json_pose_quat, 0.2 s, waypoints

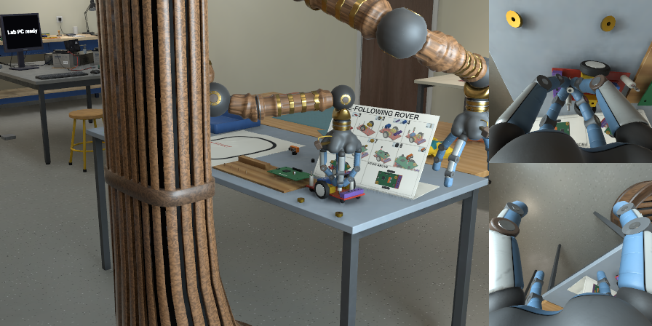R 514 -631 968, 0 0 -100, 0 100 0, 195, tips 0 -110 179, 109 0 179, 0 109 179, -109 0 179. L 477 -183 847, 0 0 -100, -71 70 0, 8, tips 0 13 178, 14 0 178, 0 -15 178, -14 0 178. Base. Camera -1030 -1512 1467, 61 74 -27, 77 -64 -1
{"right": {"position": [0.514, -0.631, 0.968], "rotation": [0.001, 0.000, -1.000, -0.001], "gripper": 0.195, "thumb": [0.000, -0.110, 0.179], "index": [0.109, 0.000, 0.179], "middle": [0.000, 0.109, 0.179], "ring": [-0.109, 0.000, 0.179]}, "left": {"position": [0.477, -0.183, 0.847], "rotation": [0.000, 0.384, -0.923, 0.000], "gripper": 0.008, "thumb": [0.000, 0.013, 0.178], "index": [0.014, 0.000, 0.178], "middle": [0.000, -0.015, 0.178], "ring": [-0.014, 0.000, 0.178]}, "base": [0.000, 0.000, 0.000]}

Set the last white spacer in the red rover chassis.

{"right": {"position": [0.514, -0.630, 0.968], "rotation": [0.000, 0.000, -1.000, -0.001]}, "left": {"position": [0.477, -0.182, 0.845], "rotation": [0.000, 0.384, -0.923, 0.001], "gripper": 0.000, "thumb": [0.000, 0.002, 0.172], "index": [-0.003, -0.001, 0.168], "middle": [0.000, 0.004, 0.167], "ring": [0.002, 0.001, 0.169]}}
